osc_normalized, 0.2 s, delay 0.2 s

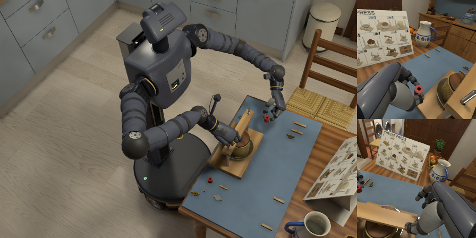R 462 -82 1028, 5 40 -92, 100 -6 3, 38, tips 15 8 125, 15 79 126, 6 43 75, -10 40 66, -21 39 59. L 515 164 924, -22 -63 -75, -94 34 0, 7, tips 15 -31 124, 15 -62 125, 7 -45 63, -10 -42 56, -22 -41 51. Base. Camera 842 -858 2295, -40 46 -79, 81 57 -8

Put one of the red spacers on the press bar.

[0.051, -0.247, -0.119, 0.092, -0.024, -0.112, 0.44, 0.000, -0.013, -0.007, 0.001, -0.007, 0.000, 0.000, 0.000, 0.000, 0.000, 0.000, 0.000, 0.000, 0.000, 0.000, -0.141, -0.064, 0.234, 0.000, 0.000, 0.000, 1.00, 0.000, 0.000, 0.000, 0.000, 0.000, 0.000, 0.000, 0.000, 0.000, 0.000, 0.000, 0.000, 0.000, 0.000, 0.000, 0.000, 0.000, 0.000]
